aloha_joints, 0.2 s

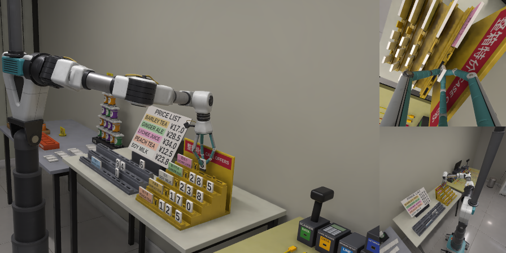R joints 65 81 -76 92 83 -75 27, 494 -622 202, 9 -3 -100, 96 -26 9, 3, tips 0 -13 199, 5 3 199, -4 3 199. Torso joints 523. Base. Camera -898 -1525 774, 79 56 -24, 59 -80 6
[1.137, 1.415, -1.331, 1.611, 1.444, -1.306, 0.472, 0.02, 0.000, -0.013, 0.199, 0.005, 0.003, 0.199, -0.004, 0.003, 0.199, 0.523, 0.000, 0.000, 0.000]

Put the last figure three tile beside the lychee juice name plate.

[1.138, 1.413, -1.327, 1.598, 1.463, -1.307, 0.457, 0.00, 0.000, -0.003, 0.196, -0.007, -0.004, 0.194, 0.008, -0.004, 0.193, 0.523, 0.000, 0.000, 0.000]
